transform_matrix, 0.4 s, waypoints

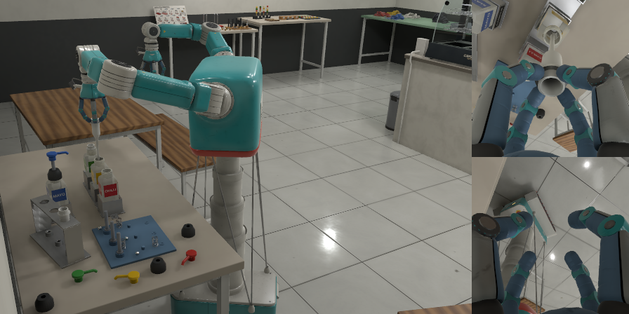R 399 -423 297, -1 0 -100, -93 -36 1, 49, tips 0 -31 123, 31 0 123, 0 31 123, -31 0 123. L 440 238 305, -1 3 -100, 37 -93 -3, 20, tips 0 17 122, 17 0 123, 0 -16 123, -19 0 123. Base. Camera -155 1731 825, 7 -92 -39, -100 -8 2
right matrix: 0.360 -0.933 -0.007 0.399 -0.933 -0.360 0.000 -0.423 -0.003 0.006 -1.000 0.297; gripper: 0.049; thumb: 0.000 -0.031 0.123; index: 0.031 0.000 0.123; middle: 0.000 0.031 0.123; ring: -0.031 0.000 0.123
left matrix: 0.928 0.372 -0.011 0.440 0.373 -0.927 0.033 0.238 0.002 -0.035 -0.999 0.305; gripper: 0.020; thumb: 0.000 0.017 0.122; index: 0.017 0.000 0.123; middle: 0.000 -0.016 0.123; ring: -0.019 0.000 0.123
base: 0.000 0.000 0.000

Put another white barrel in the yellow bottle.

left matrix: 0.928 0.372 -0.011 0.441 0.372 -0.928 0.033 0.239 0.003 -0.035 -0.999 0.224; gripper: 0.006; thumb: 0.000 0.006 0.117; index: -0.003 0.000 0.112; middle: 0.000 0.002 0.113; ring: 0.002 0.000 0.112
